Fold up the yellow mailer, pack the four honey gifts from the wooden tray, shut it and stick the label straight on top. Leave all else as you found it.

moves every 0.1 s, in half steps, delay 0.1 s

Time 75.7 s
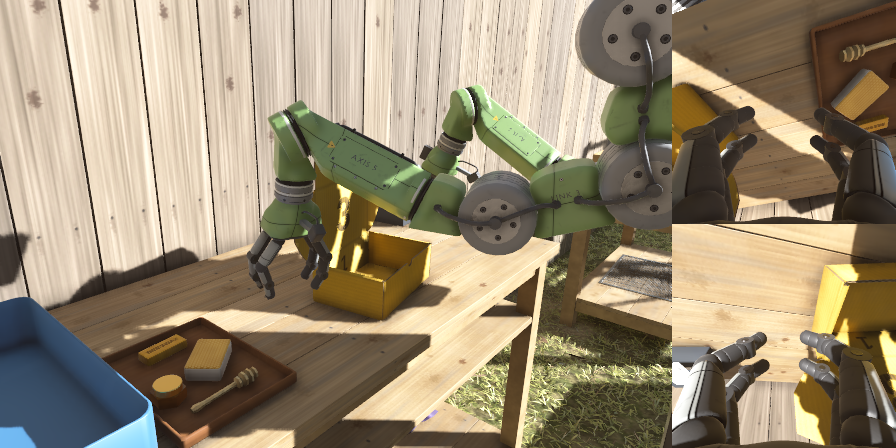C519 R548586538468593519447499415036t518474646i518526646m482526646r482474646e626563489 L471593442493599508409497458065t518541647i518459647m482460647r482541647e543551413

L402512441490548496500
L416514446492544496500
L428508454492536498500
L444508464494530500500
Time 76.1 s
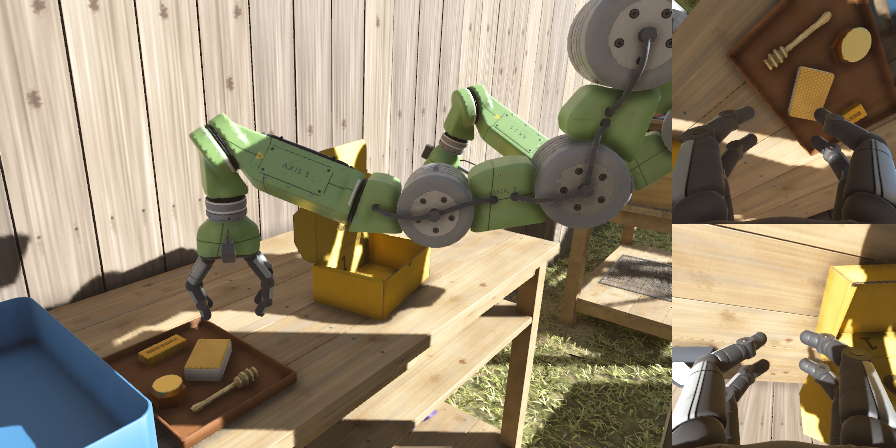C519 R548586538468593519447500415036t518474646i518526646m482526646r482474646e627561488 L452596429500600503400501490065t518541647i518459647m482460647r482541647e525546412

L468504480496518502500
hold
hold
R504498500
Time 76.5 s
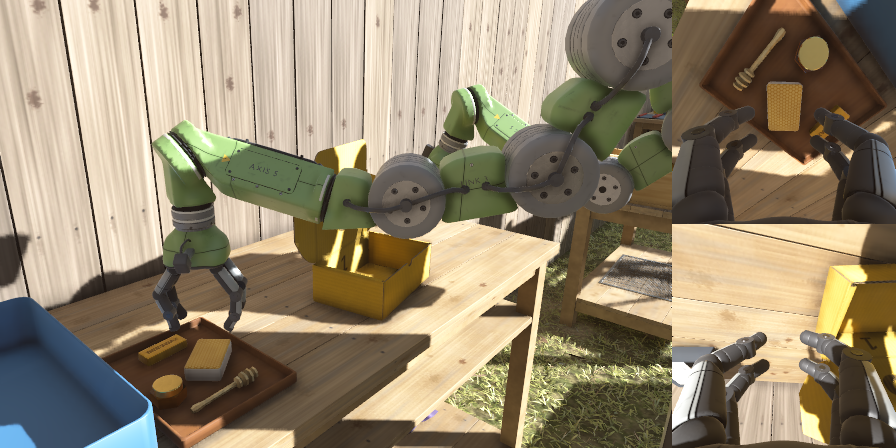C519 R548586538468593519447500415036t518474646i518526646m482526646r482474646e627561488 L446597426501600500400501501065t518541647i518459647m482460647r482541647e521545412

L502498500
hold
hold
R502498502
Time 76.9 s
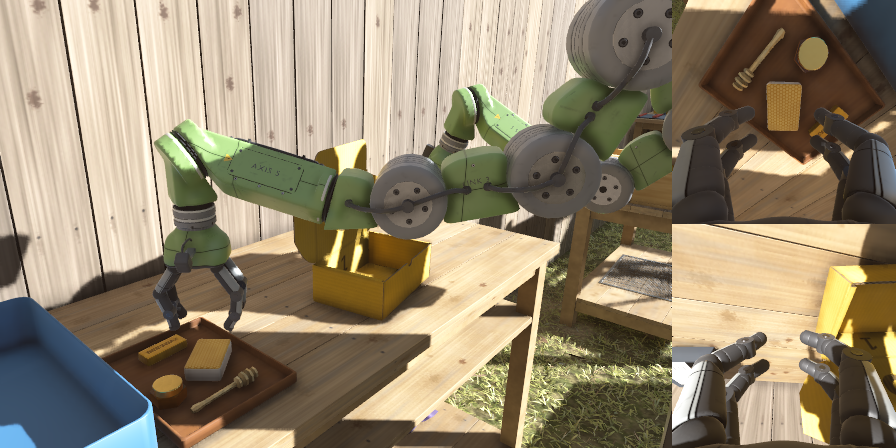C519 R549586538468593519447500415036t518474646i518526646m482526646r482474646e627561488 L446597426500600500400500501065t518541647i518459647m482460647r482541647e521545412

hold
hold
hold
L504524500
L504550498
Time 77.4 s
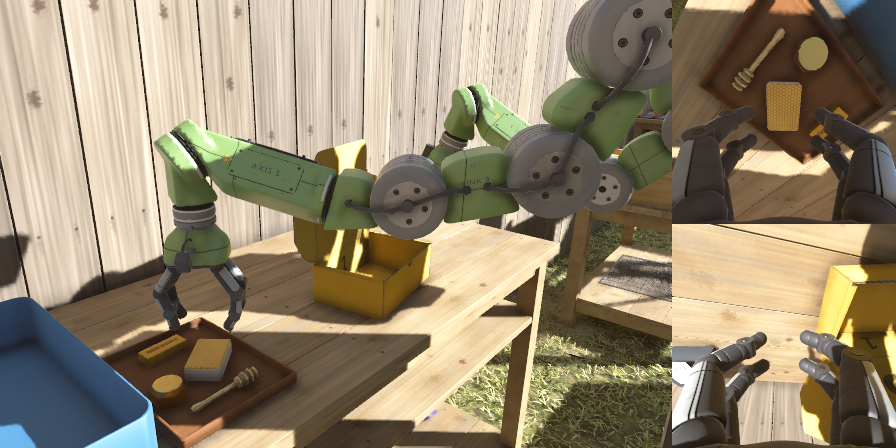C519 R549586539468593519447500415036t518474646i518526646m482526646r482474646e627561488 L446597426500600500400500501065t518541647i518459647m482460647r482541647e521546412

L506566498500502500500
L504562498
L504552500
L502538500
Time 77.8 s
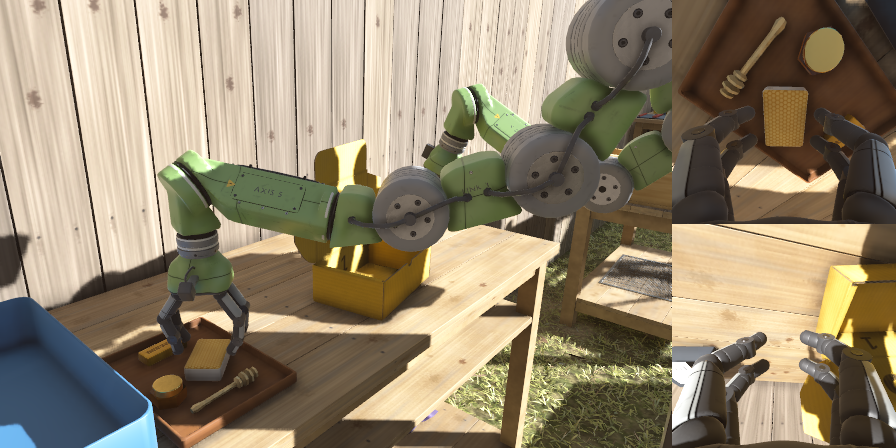C519 R549586539468593519447500415036t518474646i518526646m482526646r482474646e627561488 L446611425501600500400500502065t518541647i518459647m482460647r482541647e522550412

L502520500
hold
hold
hold
